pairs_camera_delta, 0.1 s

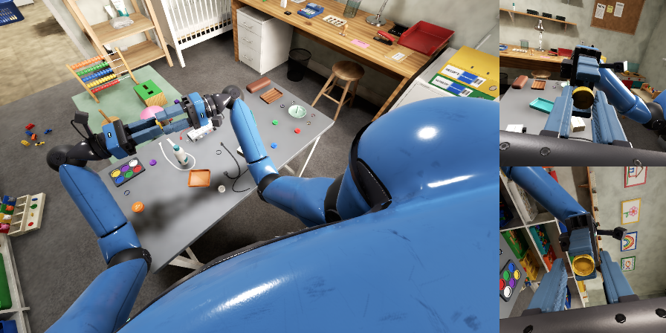R -247 -125 542, -86 43 -26, 0 -52 -86, 43. L -271 -115 536, 86 -43 26, 50 74 -44, 27. Base. Camera 690, 0 -52 -86

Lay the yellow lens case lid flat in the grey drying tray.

R: position x=+20 y=-10 z=+6 rotation rx=+0.0 ry=-0.1 rz=+0.0 | L: position x=-2 y=+0 z=+1 rotation rx=-0.3 ry=-0.5 rz=+0.0 grip=-8 | base forward=+0 left=+0 turn_left=+0.0
